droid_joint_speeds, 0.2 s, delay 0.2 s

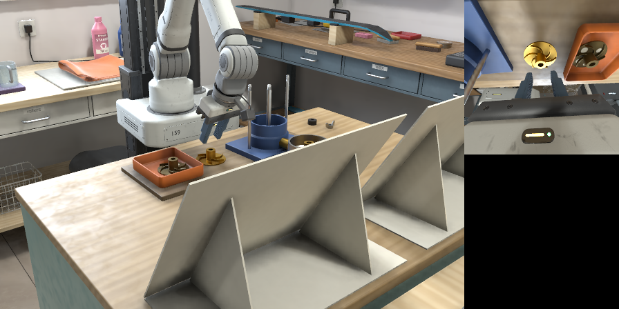R joints 9 32 99 -9 74 -15, 503 -99 79, -44 -8 -89, 18 -98 0, 34. Torso joints 483. Camera 1540 -668 532, -79 48 -39, 52 85 0

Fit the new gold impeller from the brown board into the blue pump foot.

[0.00, 0.09, 0.03, 0.00, -0.11, 0.02, 0.69, -0.001]
